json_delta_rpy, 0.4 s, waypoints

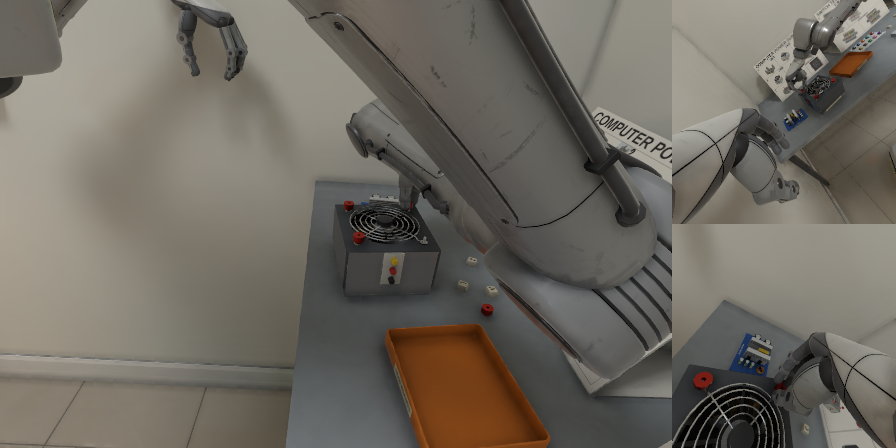R 605 -139 110, 5 0 -100, 94 35 4, 9, tips 16 38 134, 25 62 135, 6 64 135, -11 44 64. L 502 257 270, 0 -1 -100, -56 83 0, 49, tips 13 -18 134, 25 -84 135, 6 -84 135, -11 -84 131. Base. Camera -1 -447 438, 69 52 -50, 63 -77 7

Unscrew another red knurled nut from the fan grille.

{"right": {"position": {"x": 0.7, "y": -0.9, "z": -1.2}, "rotation": {"roll": 0.8, "pitch": 0.2, "yaw": 45.0}, "grip": 0.00, "thumb": {"thumb_x": -0.5, "thumb_y": 8.8, "thumb_z": -3.0}, "index": {"index_x": -0.4, "index_y": -2.7, "index_z": -0.8}, "middle": {"middle_x": 0.0, "middle_y": -4.3, "middle_z": -2.1}, "ring": {"ring_x": 0.0, "ring_y": 1.5, "ring_z": -3.4}}, "left": {"position": {"x": 0.6, "y": -0.5, "z": -0.3}, "grip": 0.48, "thumb": {"thumb_x": -0.2, "thumb_y": 0.3, "thumb_z": 0.0}, "index": {"index_x": 0.0, "index_y": 0.0, "index_z": -0.3}, "middle": {"middle_x": 0.5, "middle_y": 0.0, "middle_z": 0.1}, "ring": {"ring_x": 0.0, "ring_y": 0.5, "ring_z": 0.0}}}
